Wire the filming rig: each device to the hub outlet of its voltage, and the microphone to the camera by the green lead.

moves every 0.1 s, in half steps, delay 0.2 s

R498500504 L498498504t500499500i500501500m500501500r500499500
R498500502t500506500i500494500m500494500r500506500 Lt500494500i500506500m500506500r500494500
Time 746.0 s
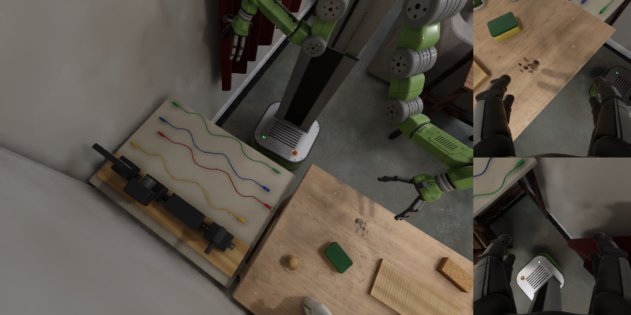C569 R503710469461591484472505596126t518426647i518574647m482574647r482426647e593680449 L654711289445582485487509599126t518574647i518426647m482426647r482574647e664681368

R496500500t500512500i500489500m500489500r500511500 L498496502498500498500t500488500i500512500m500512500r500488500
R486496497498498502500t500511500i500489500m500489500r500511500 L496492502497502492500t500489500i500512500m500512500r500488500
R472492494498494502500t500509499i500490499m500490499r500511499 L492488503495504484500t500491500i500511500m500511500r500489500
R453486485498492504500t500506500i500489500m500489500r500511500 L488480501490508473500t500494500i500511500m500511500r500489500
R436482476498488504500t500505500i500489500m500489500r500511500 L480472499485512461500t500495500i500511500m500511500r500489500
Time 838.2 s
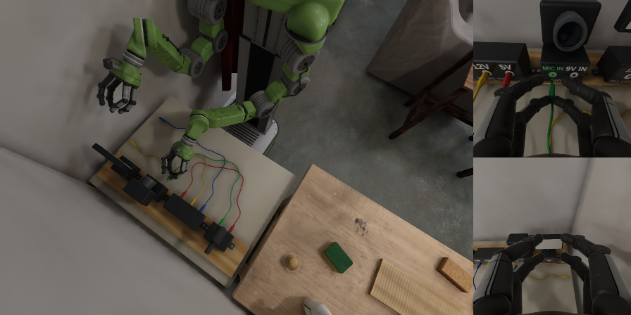C569 R406666358450550429418500558027t518479646i518521646m482521647r482479647e460701435 L440737321450552430418500558027t518521646i518479647m482491645r482509645e539722398

L502498500
hold
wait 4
L498498500498500500500
L496498500
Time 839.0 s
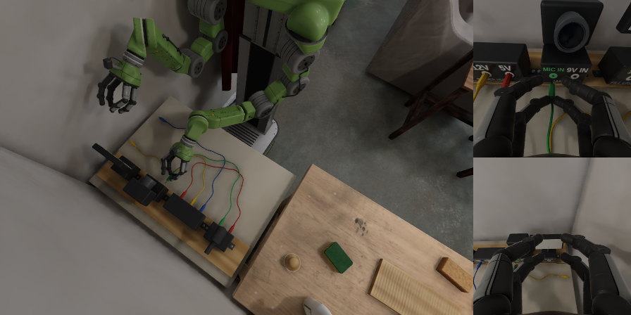C569 R406666358450550429418500558027t518479646i518521646m482521647r482479647e460701435 L440737320451552430418500557027t518521646i518479647m482491645r482509645e538722397

L496498498498498502500
L498500498498498502500
L496500496
L495500492
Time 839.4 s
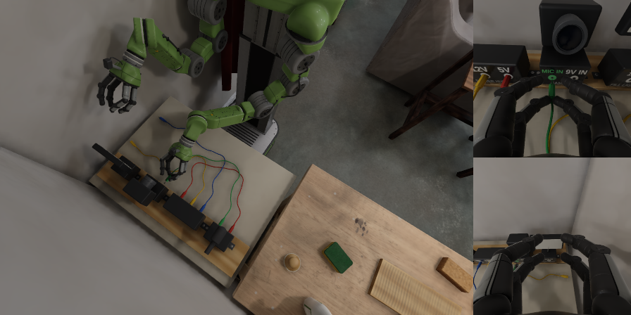C569 R406666358450550429418500558027t518479646i518521646m482521647r482479647e460701435 L439736320451550429418500557027t518521646i518479647m482491645r482509645e538722397

L495498490
L493498490
L493498490
L493498488
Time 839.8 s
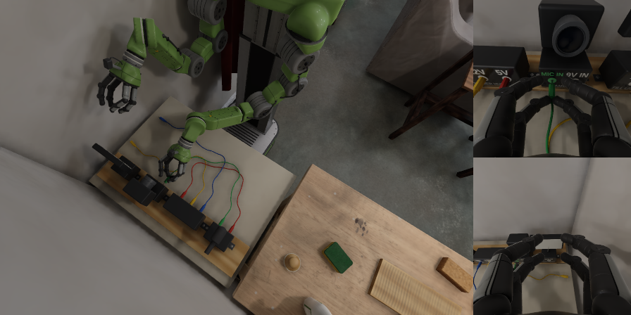C569 R406666358450550429418500558027t518479646i518521646m482521647r482479647e460701435 L438737318451550429418500557027t518521646i518479647m482491645r482509645e536722396

L491498487
L491498487
L491498485
L489498483
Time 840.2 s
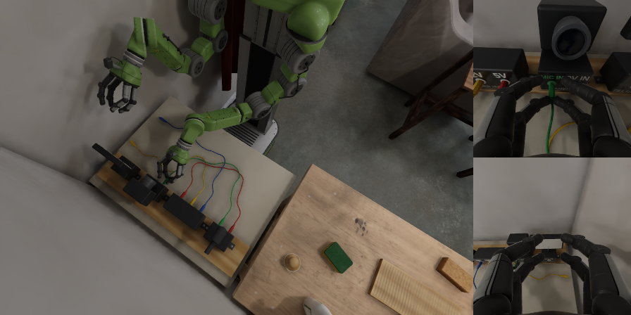C569 R406666358450550429418500558027t518479646i518521646m482521647r482479647e460701435 L436737317451551429418500557027t518521646i518479647m482491644r482509644e534721395

L491500487
hold
L498498494
L500498498
L502498502
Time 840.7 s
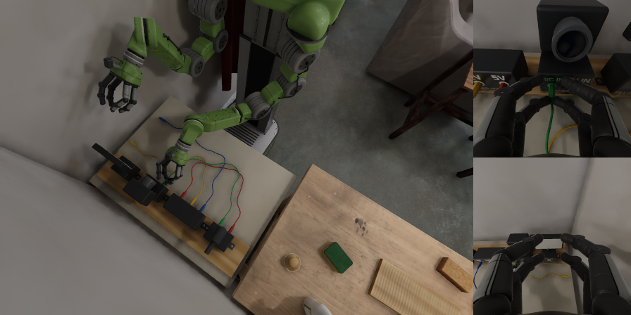C569 R407666358450550429418500558027t518479646i518521646m482521647r482479647e460701435 L436737316451551429418500557027t518521646i518479647m482491644r482509644e533721394

L504498506
L504498506
hold
hold
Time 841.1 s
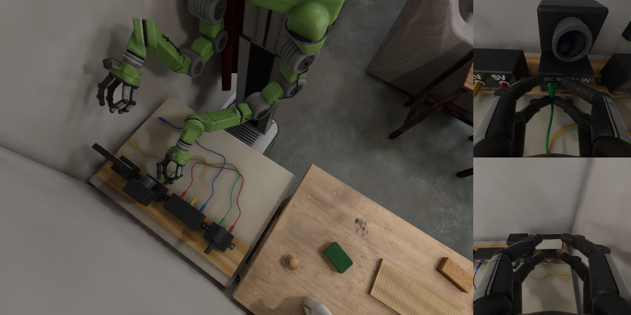C569 R406667358450550429418500558027t518479646i518521646m482521647r482479647e460701435 L436737316451550429418500557027t518521646i518479647m482491644r482509644e534721395

Lm500485502r500515503
Lm500482502r500518503
Lm500481502r500519503
Lm500493501r500507501
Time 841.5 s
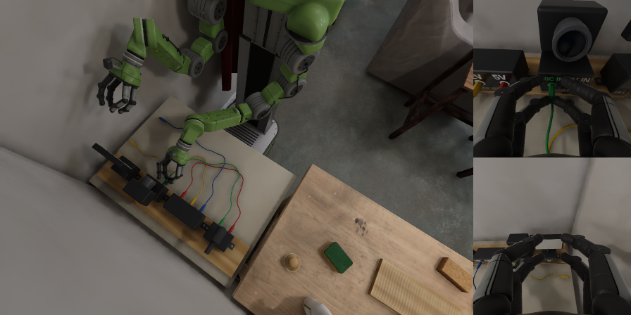C569 R406666358450550429418500558027t518479646i518521646m482521647r482479647e460701435 L436737316451550429418500557027t518521646i518479647m482490645r482509644e534721395

Lm500501500r500499500
L502498502m500504500r500496499
L504496504
L507494510m500502500
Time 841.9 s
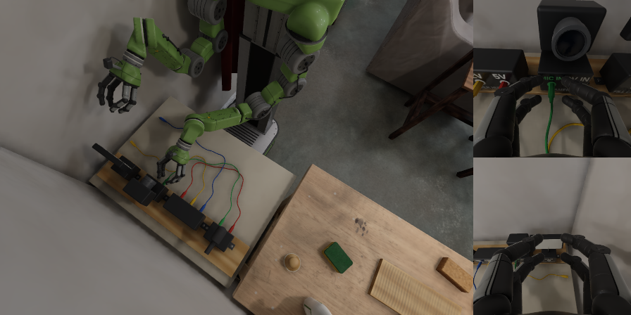C569 R406666358450550429418500558027t518479646i518521646m482521647r482479647e460701435 L436737316451550429418500557027t518521646i518479647m482475647r482525647e535721395

L509490517500504500500r500499500
L508486528500510500500
L505480542502518498500
L502480556502528498500
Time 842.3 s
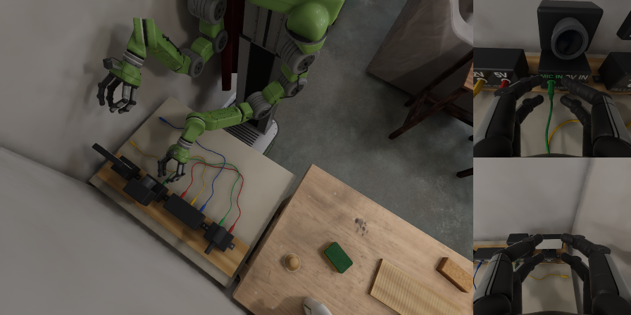C569 R406666358450550429418500558027t518479646i518521646m482521647r482479647e460701435 L437736318450550429418500558027t518521646i518479647m482478647r482522646e536722396

L496480566504540498500
L489482575504548496500
L485484581502554498500
L484488585502558498500
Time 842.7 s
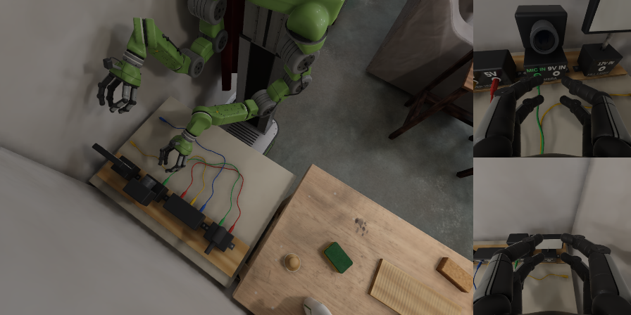C569 R406666358450550429418500558027t518479646i518521646m482521647r482479647e460701435 L437732330437552442432500573027t518521646i518479647m482479647r482521646e542722399

L484492585502558500500
L484494585502560502500
L484496585500560502500
L484496587500560502500
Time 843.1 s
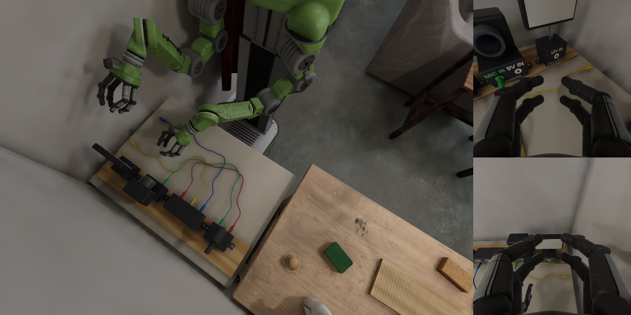C569 R406666358450550429418500558027t518479646i518521646m482521647r482479647e460701435 L433730349421554472467500594027t518521646i518479647m482479647r482521646e547722401

L484496585502560502500
L482496585502560504500
L483498581502558504500
L485502577502554502500
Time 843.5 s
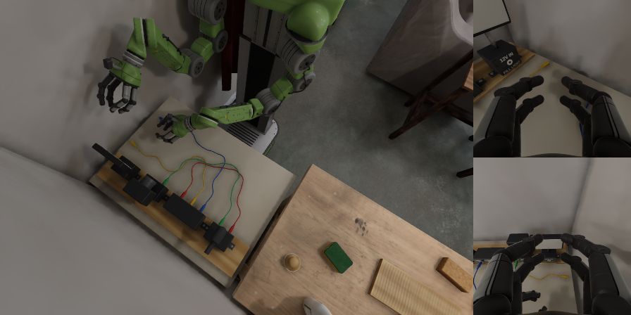C569 R406666358450550429418500558027t518479646i518521646m482521647r482479647e460701435 L429729369415553508510501600027t518521646i518479647m482479647r482521646e545721400

L486510567502546502500
L490522553502536500500
L495532538502524500500
L498538524502512500500
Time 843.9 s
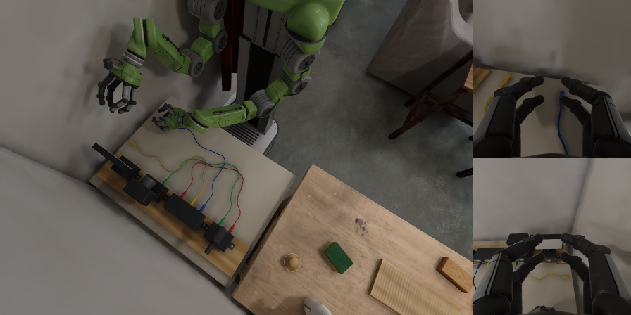C569 R406666358450550429418500558027t518479646i518521646m482521647r482479647e460701435 L425730386424551540547500588027t518521646i518479647m482479647r482521646e538719396

L499538514500506500500
L500528506
L502518502
L502510502
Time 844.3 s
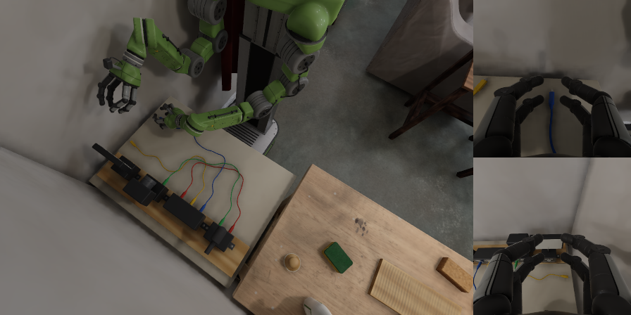C569 R406666358450550429418500558027t518479646i518521646m482521647r482479647e460701435 L424738392429551549557500582027t518521646i518479647m482479647r482521646e536720396

L502504502
hold
hold
hold
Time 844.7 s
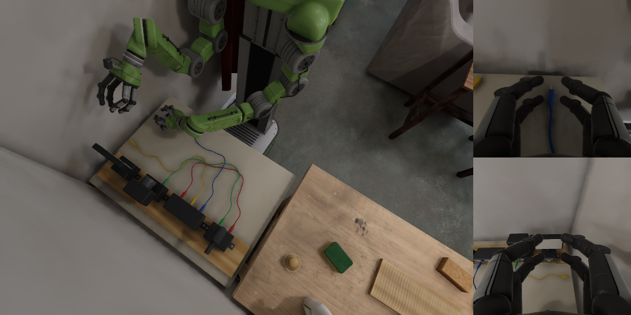C569 R406666358450550429418500558027t518479646i518521646m482521647r482479647e460701435 L424741393429551549557500582027t518521646i518479647m482479647r482521646e536721396

hold
L500500500t500498500i500503500m500503500r500498500
L500504500t500496499i500506498m500506498r500495498
L500510500500502502500t500485495i500522491m500522492r500479492
L500516500500504502500t500498500i500502500m500502500r500498500
L500518500t500491497i500514495m500513495r500487496
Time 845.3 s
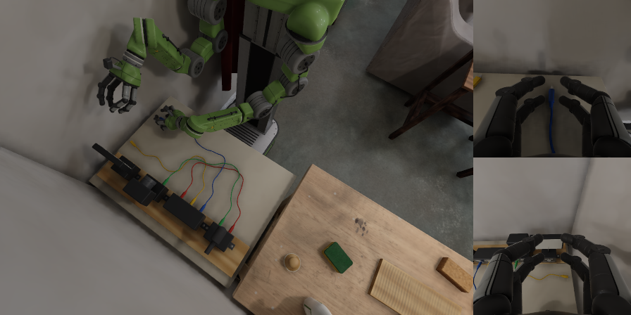C569 R406666358450550429418500558027t518479646i518521646m482521647r482479647e460701435 L424741393429551549557500582020t518519646i518483646m482483646r482518645e536721396

L502518500t500506503i500490504m500491504r500508504
L502512500t500504502
L502506502i500490504m500489504r500509504
Lm500495502
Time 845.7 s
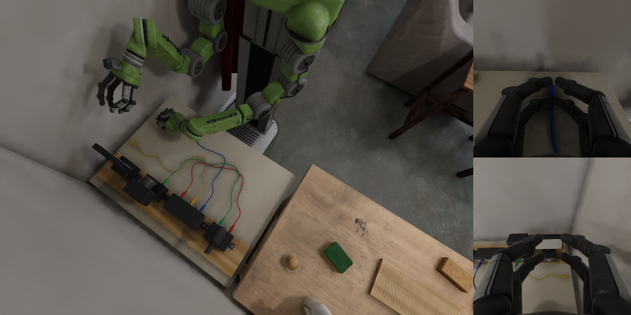C569 R406666358450550429418500558027t518479646i518521646m482521647r482479647e460701435 L423745392430550551559500581007t518513645i518490644m482490644r482511644e536722396

hold
Le494512496
Lm500499500r500502500e494512496
hold
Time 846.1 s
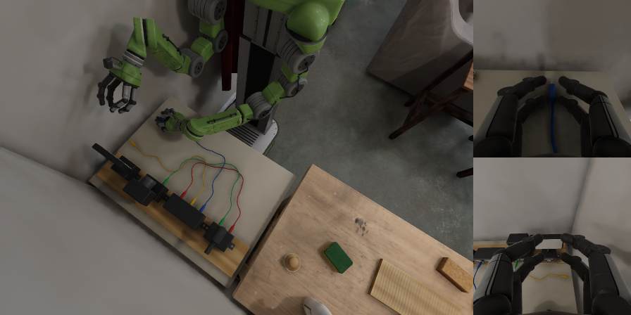C569 R406666358450550429418500558027t518479646i518521646m482521647r482479647e460701435 L423746393430550550558500581018t518517647i518483647m482483647r482516647e536722396

Lr500502500
Lt500497500i500503500m500502500r500498500
Lt500495500i500505500m500505500r500496500
L500498502t500495500i500505500
Lt500499500i500501500m500501500r500499500
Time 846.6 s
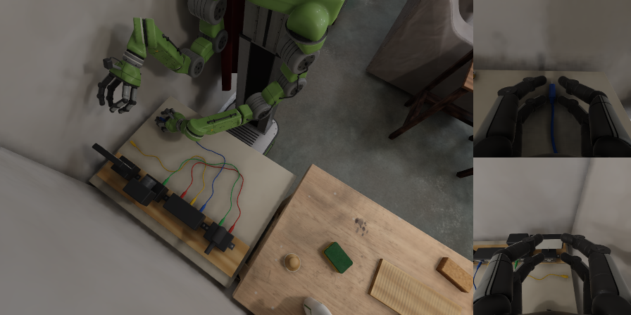C569 R406666358450550429418500558027t518479646i518521646m482521647r482479647e460701435 L423746393430550550559500581015t518516647i518484647m482483647r482517646e536723396

Lt500493497i500511496m500511496r500489496
Lt500486494i500521490m500520491r500480491
Lt500484492i500523488m500523488r500477488
Lt500505502i500494503m500497502r500503502
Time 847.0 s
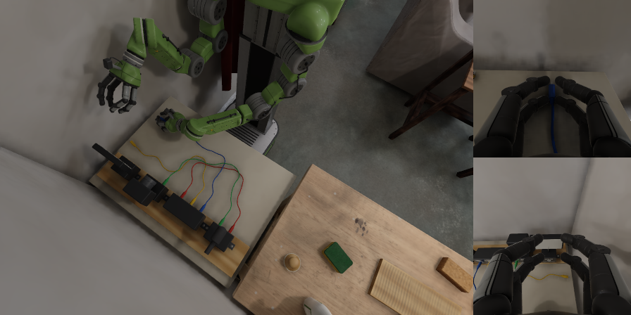C569 R406666358450550429418500558027t518479646i518521646m482521647r482479647e460701435 L423746393430550550558500581001t518509645i518492645m482490645r482510645e536723396

Lt500514502i500490503m500511494r500489494
Lt500514502i500486503m500516491r500483491
Li500487501
Lr500484492
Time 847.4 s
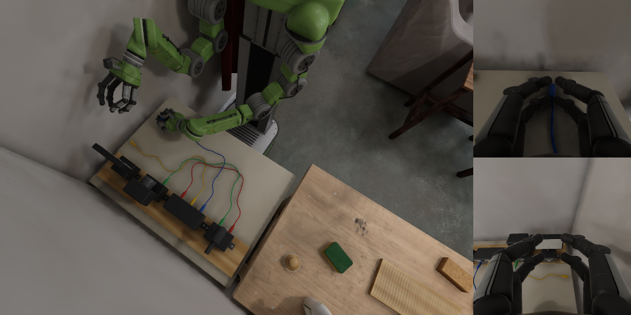C569 R406666358450550429418500558027t518479646i518521646m482521647r482479647e460701435 L423746393430550550558500581009t518515646i518490646m482491645r482509645e536723396

hold
hold
hold
hold
hold
